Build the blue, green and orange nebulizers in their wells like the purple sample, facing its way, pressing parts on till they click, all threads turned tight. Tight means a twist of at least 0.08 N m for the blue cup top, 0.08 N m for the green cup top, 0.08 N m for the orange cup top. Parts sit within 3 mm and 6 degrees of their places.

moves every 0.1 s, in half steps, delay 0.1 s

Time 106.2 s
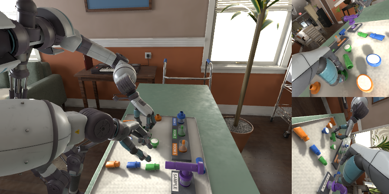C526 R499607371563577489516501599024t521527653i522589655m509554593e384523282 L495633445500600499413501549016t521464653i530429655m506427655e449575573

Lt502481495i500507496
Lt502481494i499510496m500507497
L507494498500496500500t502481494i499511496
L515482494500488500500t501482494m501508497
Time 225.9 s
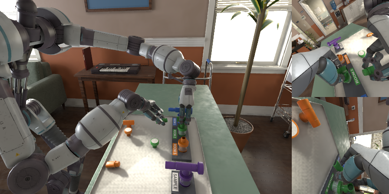C526 R520623443570571489515500599010t523536653i523578655m509555579e397619359 L544614432495600500511501599019t521462653i529424655m505422654e483541544

L500512500
L500510500
L499510502
hold
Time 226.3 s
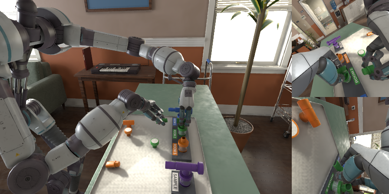C526 R520623443570571489515500599010t523536653i523578655m509555579e397619359 L544616432495600500511501599019t521462653i529424655m505422654e483542543

hold
L500504500
Rt500511497
hold
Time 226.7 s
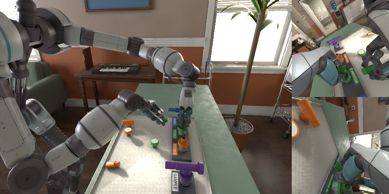C526 R520623443570571489515500599010t523536653i523578655m509555579e397618359 L544616432495600500511501599019t521462653i529424655m505422654e483542543

L500510500e503496497
L500518500
L499524502i500521492m501509496
L499530502
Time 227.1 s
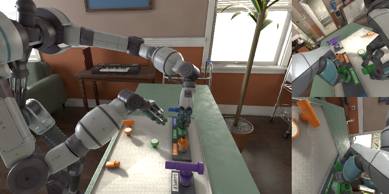C526 R520622443570571489515500599010t522536653i523578655m509555579e397618359 L544617432496600499511501599019t521462653i529424655m506422654e483541543

L500532503
L500534503
hold
hold
L500526503
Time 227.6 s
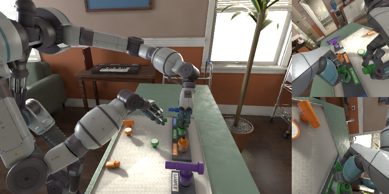C526 R519623443570571489515500599010t522536653i523578655m509555579e397618359 L544617432496600499511501599019t521463653i530424655m506422653e483542543

L500518503
L500510503
L499504502
L500502500
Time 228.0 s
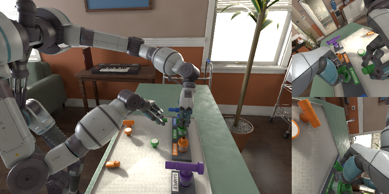C526 R520623443570571489515500599010t522536653i523578655m509555579e397619359 L544617432496600500511501599019t521463653i530424655m506422654e483542543

hold
hold
L499504502
R501500498499500502500
R505496494499500507500
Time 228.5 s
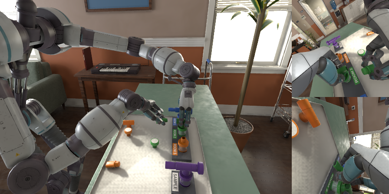C526 R520622443570571489515500599010t522536653i523578655m509555579e397618359 L544617432495600500511501599019t521463653i530424655m506422654e483542543

R511488486500500516500
R527478473500500528500t500512497i502487496
R540472463499500536500
R542472464499500533500t501515496i503484495
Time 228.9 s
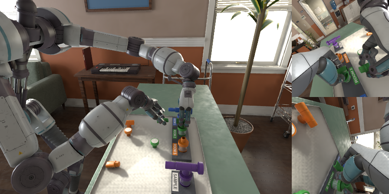C526 R522620440562578489515502599010t522536653i523578655m509555579e404615358 L543617432496600500511501599019t521463653i530424655m506422654e483542543

R533482475500500526500t501518495i503482494
R519492490t502521494i503479493
Rt502514496i502486495m500501499
R500500500t502510497i502489497
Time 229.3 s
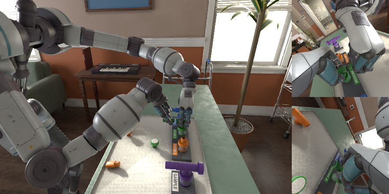C526 R528616435547588489514505599010t521536653i524578654m509555579e417608358 L544617432495600500511501599019t521463653i530424655m506422654e483542543

hold
hold
R503502500501504498500
R506504499505508497500
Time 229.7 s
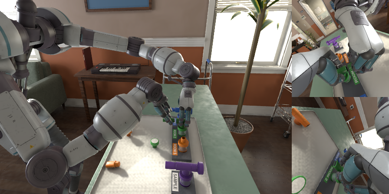C526 R528616435547587489514505599011t521536653i524578654m509556578e417608358 L543617432496600500511501599019t521463653i530424655m506422654e483542543

R507504501504508498500
R506502499501504498500
R507500501e502504507
R507502498e502502507
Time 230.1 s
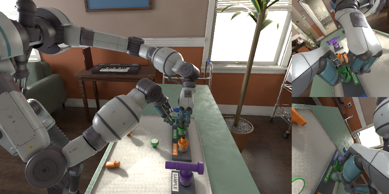C526 R529617435548587489519502598011t521536653i524578654m509556578e416609359 L543617432496600500511501599019t521463653i530424655m506422654e483542543

R508500499500498500500
R508498496 L500504500500498500500
R507500498500496500500 L497504500500494500500
R508500496500492500500 L496504502500492500500
